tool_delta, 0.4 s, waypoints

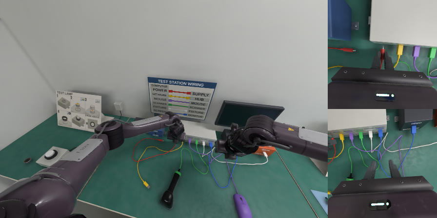R 296 529 296, 7 94 34, 98 0 -22, 36. L 84 659 458, 7 94 33, 98 0 -21, 10. Base. Camera 708, 0 63 77, 100 0 0

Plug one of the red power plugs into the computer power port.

R499500499500500500500 L515500505500501500490 B500500500
